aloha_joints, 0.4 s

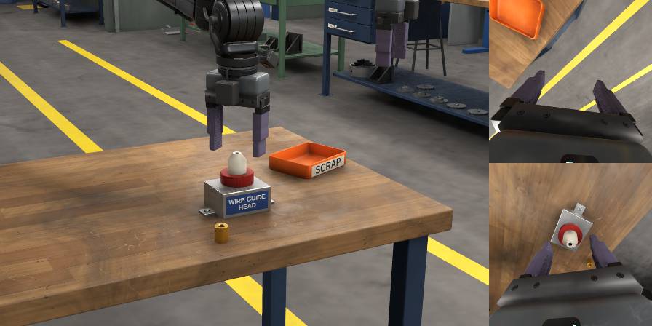R joints -11 -7 16 93 20 -80 53, 330 -338 113, 0 0 -100, 100 1 0, 71. L joints 7 -3 -19 86 -2 -94 21, 453 98 202, 0 0 -100, 0 100 0, 94. Torso joints 786. Base. Camera 922 -1458 491, -44 85 -31, 89 46 0
[0.125, -0.046, -0.335, 1.506, -0.032, -1.640, 0.369, 1.00, -0.190, -0.116, 0.280, 1.623, 0.350, -1.401, 0.922, 0.76, 0.786, 0.000, 0.000, 0.000]

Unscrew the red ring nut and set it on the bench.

[0.126, -0.046, -0.334, 1.506, -0.032, -1.640, 0.369, 1.00, -0.118, -0.188, 0.354, 1.495, 0.509, -1.283, 1.101, 0.76, 0.786, 0.000, 0.000, 0.000]
